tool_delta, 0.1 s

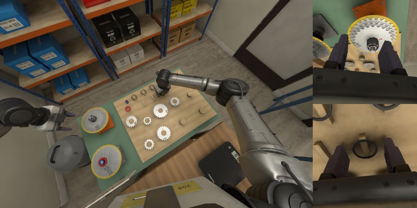R 42 665 347, 0 100 0, 86 0 50, 63. L -415 489 97, 17 98 0, -2 0 100, 55. Base. Camera 691, 0 93 36, 100 0 0

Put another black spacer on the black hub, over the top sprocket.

R501500503500500500500 L500500500 B500500500
